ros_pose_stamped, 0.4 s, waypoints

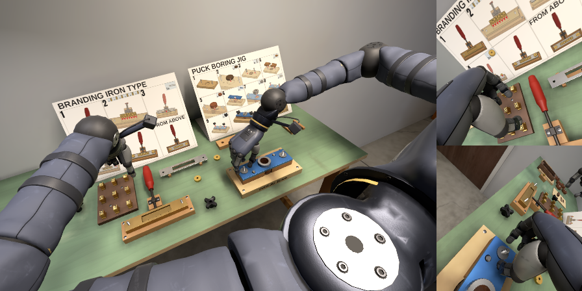R 424 90 950, 1 7 -100, -9 99 7, 20, tips 15 23 124, 15 72 126, 6 44 71, -10 40 62, -21 39 58. L 538 401 1033, 0 0 -100, -100 -5 0, 22, tips 15 -21 124, 15 -72 126, 6 -43 74, -10 -40 66, -22 -39 59. Base. Camera 45 340 1454, 68 -30 -67, -48 -88 -9
right_pose: {position: {x: 0.4236, y: 0.0905, z: 0.9499}, orientation: {x: -0.044, y: 0.998, z: 0.036, w: 0.005}}
right_gripper: {position: 0.0197}
right_thumb: {thumb_x: 0.0147, thumb_y: 0.0232, thumb_z: 0.1241}
right_index: {index_x: 0.0151, index_y: 0.0715, index_z: 0.1257}
right_middle: {middle_x: 0.0064, middle_y: 0.0443, middle_z: 0.0713}
right_ring: {ring_x: -0.0096, ring_y: 0.0402, ring_z: 0.0624}
right_little: {little_x: -0.0214, little_y: 0.0395, little_z: 0.0577}
left_pose: {position: {x: 0.5381, y: 0.4015, z: 1.0331}, orientation: {x: -0.724, y: 0.689, z: -0.002, w: 0.001}}
left_gripper: {position: 0.0216}
left_thumb: {thumb_x: 0.0149, thumb_y: -0.0212, thumb_z: 0.1243}
left_index: {index_x: 0.0154, index_y: -0.0721, index_z: 0.1256}
left_middle: {middle_x: 0.0062, middle_y: -0.0434, middle_z: 0.0743}
left_ring: {ring_x: -0.0102, ring_y: -0.0399, ring_z: 0.0659}
left_little: {little_x: -0.0217, little_y: -0.0387, little_z: 0.0594}
base: {forward: 0.0000, left: 0.0000, turn_left: 0.000}

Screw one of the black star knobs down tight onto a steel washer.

right_pose: {position: {x: 0.4219, y: 0.0987, z: 0.9658}, orientation: {x: -0.028, y: 0.999, z: 0.033, w: 0.004}}
right_gripper: {position: 0.0219}
right_thumb: {thumb_x: 0.0147, thumb_y: 0.0212, thumb_z: 0.1241}
right_index: {index_x: 0.0151, index_y: 0.0725, index_z: 0.1247}
right_middle: {middle_x: 0.0063, middle_y: 0.0438, middle_z: 0.0739}
right_ring: {ring_x: -0.0097, ring_y: 0.0402, ring_z: 0.0654}
right_little: {little_x: -0.0214, little_y: 0.0395, little_z: 0.0593}
left_gripper: {position: 0.0214}
left_thumb: {thumb_x: 0.0150, thumb_y: -0.0210, thumb_z: 0.1244}
left_index: {index_x: 0.0154, index_y: -0.0714, index_z: 0.1256}
left_middle: {middle_x: 0.0062, middle_y: -0.0439, middle_z: 0.0744}
left_ring: {ring_x: -0.0103, ring_y: -0.0400, ring_z: 0.0658}
left_little: {little_x: -0.0214, little_y: -0.0387, little_z: 0.0595}
base: {forward: 0.0001, left: 0.0000, turn_left: 0.000}
